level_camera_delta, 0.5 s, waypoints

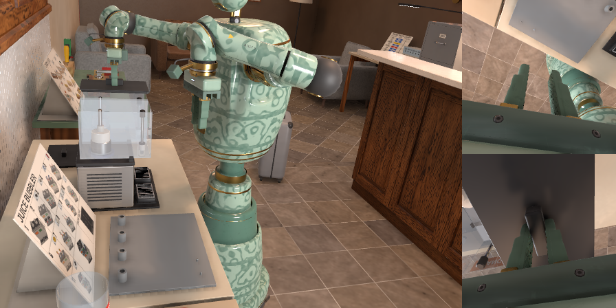R -378 367 1455, 0 100 0, -26 0 97, 17. L -47 331 991, 0 100 1, -50 0 86, 26. Base. Camera 762, 4 38 92, 99 -10 0

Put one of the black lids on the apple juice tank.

R499517501500499500483 L500500500 B500500500
